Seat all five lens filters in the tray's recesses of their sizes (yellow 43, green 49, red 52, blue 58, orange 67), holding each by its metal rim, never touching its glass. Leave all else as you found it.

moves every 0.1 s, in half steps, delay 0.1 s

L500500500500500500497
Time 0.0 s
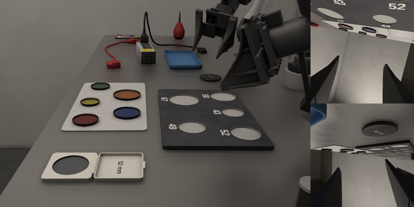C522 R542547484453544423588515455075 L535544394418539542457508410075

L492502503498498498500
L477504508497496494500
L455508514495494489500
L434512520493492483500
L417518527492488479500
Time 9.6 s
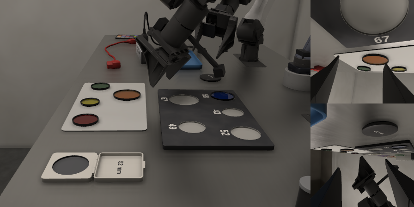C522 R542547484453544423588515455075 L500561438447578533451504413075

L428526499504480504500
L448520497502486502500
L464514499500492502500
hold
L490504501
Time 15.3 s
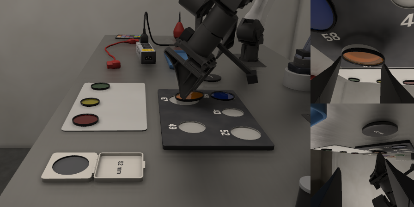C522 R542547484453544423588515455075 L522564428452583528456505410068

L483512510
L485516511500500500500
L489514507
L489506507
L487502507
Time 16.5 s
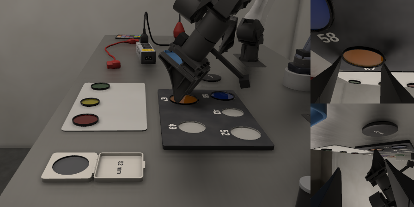C522 R542547484453544423588515455075 L519567431452583528456505410068

L500504498
L502504500
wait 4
L492484495500496502500
L479468492500494502500
L455460490502492504500
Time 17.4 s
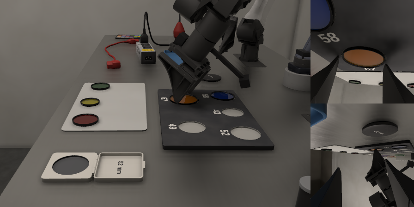C522 R542547484453544423588515455075 L517565430451583527457505410075

L429464489502492504482
L401472487503490506500
L385482485503488508500
L379492485503486508500
L379500487503486506500
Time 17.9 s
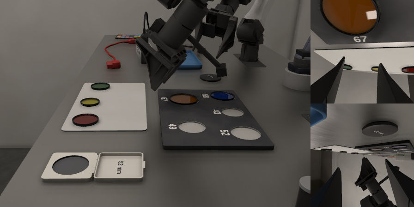C522 R542547484453544423588515455075 L498559428445580525464505407057

L379510485501486506500
L381518481501486506500
L397526486501488506500
L419526490502490504500
L444524495500492502500
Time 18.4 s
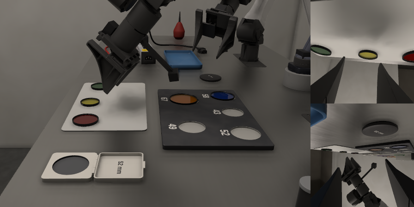C522 R542547484453544423588515455075 L472562425439576521474505404057

L462518497500494502500
L480512498
hold
hold
hold
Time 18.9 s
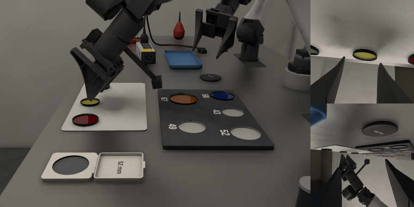C522 R542547484453544423588515455075 L466564425438576519476505403057

L488508495500500502500
L484514495
L482518496
L482514500
L484510501
L486506501
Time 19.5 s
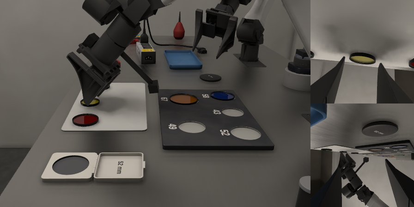C522 R542547484453544423588515455075 L463567425437576519476504403057

L490506499
hold
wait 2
L496502500
L496500502500500502486
hold
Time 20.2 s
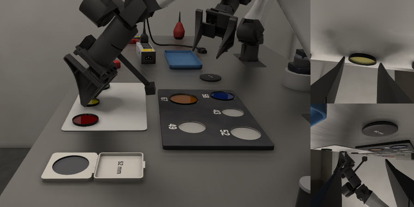C522 R542547484453544423588515455075 L462568425437575519476504403048

hold
hold
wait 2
L512488499500498498500
L528474501500494496500
L555464497498490496500
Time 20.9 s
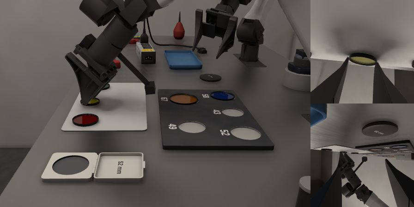C522 R542547484453544423588515455075 L464566425437576518478505403045

L575462495498486496500
L593464491500484498500
L602470485502480498500
L612482482500480496500
L618494483499480494500
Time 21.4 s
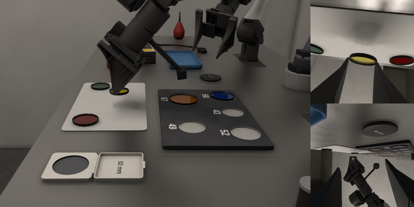C522 R542547484453544423588515455075 L485559422438578510491505401045

L626500483499480494500
L628502484499480494500
L626502483501478494500
L622502481501478494500
L622504479501480494500
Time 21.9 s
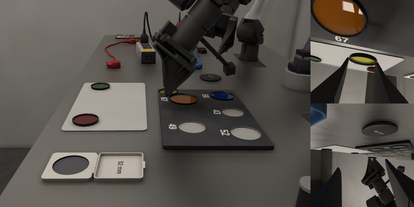C522 R542547484453544423588515455075 L516559418441581499509505401045

L624506479499480494500
L622512479499480494500
L616516479498480496500
L600518479498482496500
L578516483498484496500
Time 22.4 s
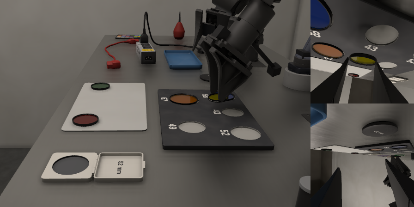C522 R542547484453544423588515455075 L542562413445583490524504403045

L551516489
L531514491500494498500
hold
L506504497
hold
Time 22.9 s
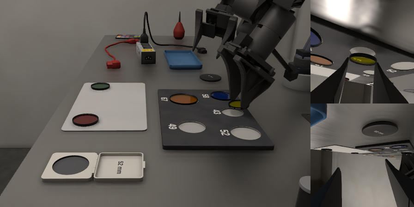C522 R542547484453544423588515455075 L547564412446584488528504404045

hold
L496512496502498498500
L492522495
L490524497502498498500
L490518499
L490512499502500500500
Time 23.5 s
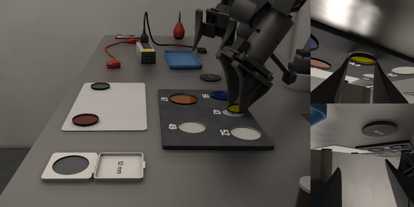C522 R542547484453544423588515455075 L546567411447584489529505404045

L492508499
L496510500
hold
L502510500
L502510502
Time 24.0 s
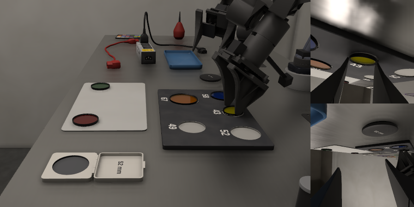C522 R542547484453544423588515455075 L544567412446584489528506404045

hold
L504510502502500498500
hold
L504510500
L504508500
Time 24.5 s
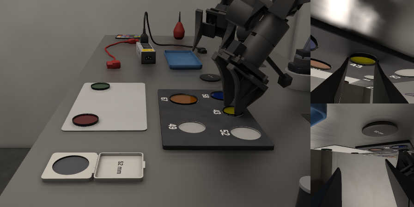C522 R542547484453544423588515455075 L544567412446584489528506404045

L502502500
L502498500500500500500
L500498500
L500500498
L500504498
L502508496
hold
L504508496498500498500
hold
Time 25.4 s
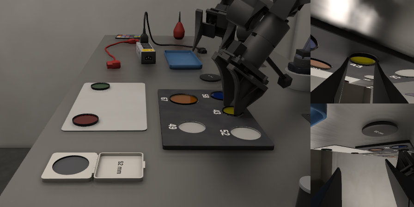C522 R542547484453544423588515455075 L544568412445583490528506404045

L504508496
hold
L502502496500500498500
L502498498500500500500
L502498498
L500502496
L500506496
L502508496
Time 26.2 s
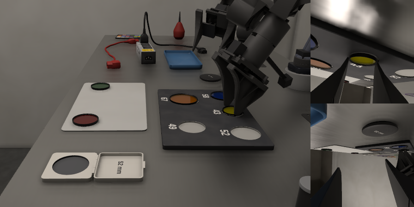C522 R542547484453544423588515455075 L544567411445583490528507404045

hold
hold
L508494499499498492500
L514482501499498486500
L518480504497500486500
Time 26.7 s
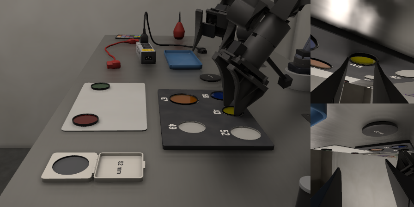C522 R542547484453544423588515455075 L544567412447584490528506404045

L517486508499502490500
L511494507
L506496505
hold
hold
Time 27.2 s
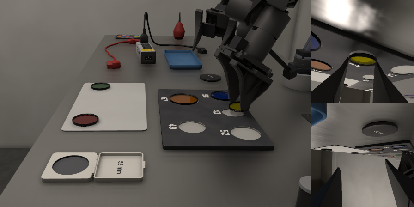C522 R542547484453544423588515455075 L548565412452587489528503404045

L492504497500500500500
L487512493
L486516495
L490516495
L494512497
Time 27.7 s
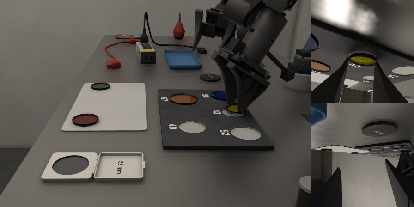C522 R542547484453544423588515455075 L545567411452587489528503404045

L494508497
L496508498
hold
L502508500
L502508502
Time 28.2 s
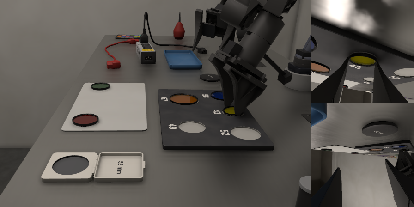C522 R542547484453544423588515455075 L544567411452587489528504404045

L502508502
hold
L504508500
hold
hold
L502502500
L500498498500500500500
L500500498
L500504500500500500500
L500506500
L500508498
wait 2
L500502500
L500498500
hold
L498502500
L498506500
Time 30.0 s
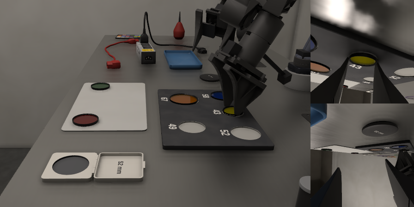C522 R542547484453544423588515455075 L544567411451587489528504404045

L500510498
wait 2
L508494503500500496500
L513480507503500494500
L517476508
L513480509504500498500
hold
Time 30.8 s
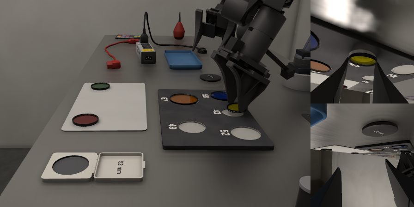C522 R542547484453544423588515455075 L547565412454588490528504404045

hold
hold
L494506499500500500500
L490514495
L488518495500500498500
L490516495
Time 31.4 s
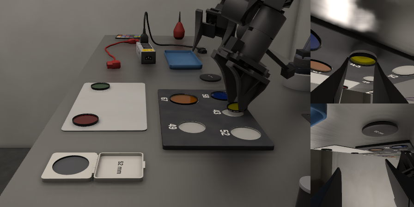C522 R542547484453544423588515455075 L545566412455589490528504404045

L490510495
L492508495
hold
L498504498500500500500
L500504498
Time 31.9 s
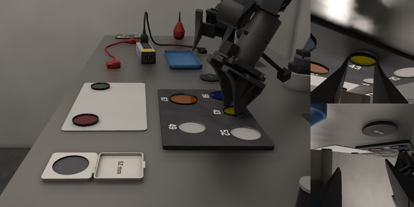C522 R542547484453544423588515455075 L544567411455589490529504404045

L500506498
hold
hold
L502504500500500500509
L502502500
hold
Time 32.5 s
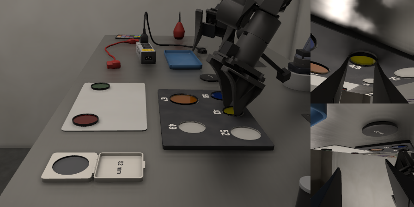C522 R542547484453544423588515455075 L544567411455589490528504404054

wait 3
L496488504500504500500
L485474509500508502500
L458462524501514506500
L428460540501518508509
L407468550501524510500
